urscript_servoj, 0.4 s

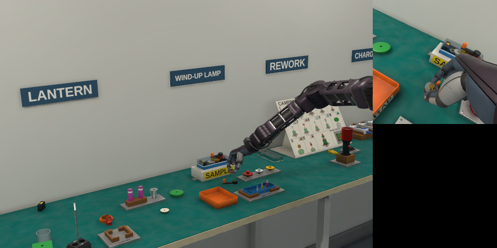R joints 65 74 -107 69 -137 15 -74, 492 -541 86, 34 24 -91, 58 -82 0, 10, tips 13 25 104, 13 56 105, 5 38 53, -8 36 47, -18 35 42. Torso joints 751. Base. Camera 709 1190 737, -2 -97 -25, -100 3 -3
servoj([1.1431, 1.2922, -1.8605, 1.1979, -2.3996, 0.2625, -1.2848])
rq_move(225)
set_thumb([0.013, 0.025, 0.104])
set_index([0.013, 0.056, 0.105])
set_middle([0.005, 0.038, 0.053])
set_ring([-0.008, 0.036, 0.047])
set_little([-0.018, 0.035, 0.042])
set_torso([0.751])
set_base([0.000, 0.000, 0.0000])

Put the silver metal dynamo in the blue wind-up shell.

servoj([1.0863, 1.4403, -1.7971, 1.4528, -2.5924, 0.2604, -1.2294])
rq_move(255)
set_thumb([0.014, 0.036, 0.101])
set_index([0.015, 0.044, 0.102])
set_ring([-0.008, 0.035, 0.048])
set_base([0.000, 0.000, -0.0001])
